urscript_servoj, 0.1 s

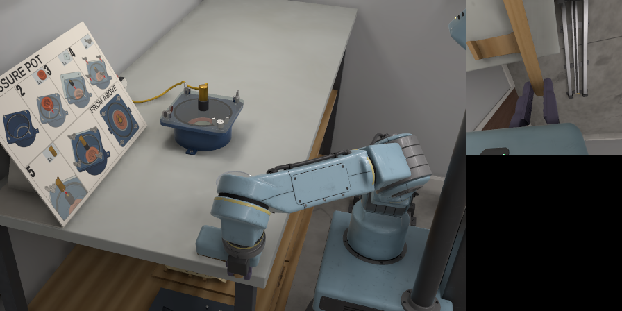R joints 86 -46 118 61 -16 126 -92, 291 501 41, 2 -24 -97, -100 -1 -1, 17. Torso joints 256. Camera 132 1173 732, 22 -81 -55, -96 -29 3
servoj([1.4972, -0.8027, 2.0646, 1.0687, -0.2735, 2.1925, -1.6128])
rq_move(195)
set_torso([0.256])

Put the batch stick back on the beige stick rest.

servoj([1.5815, -0.8497, 2.0279, 0.9918, -0.2626, 2.3295, -1.4915])
rq_move(255)
